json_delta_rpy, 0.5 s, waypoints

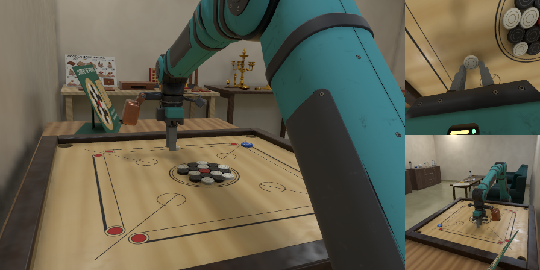R 983 -9 37, 1 0 -100, -100 4 -1, 30. Base. Camera 107 215 289, 91 -34 -23, -33 -94 5

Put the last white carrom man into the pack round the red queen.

{"arm": {"position": {"x": -135.4, "y": 18.2, "z": -3.3}, "rotation": {"roll": 0.4, "pitch": 0.1, "yaw": 14.4}, "grip": 0.25}, "base": {"forward": -0.2, "left": 0.0, "turn_left": 0.0}}
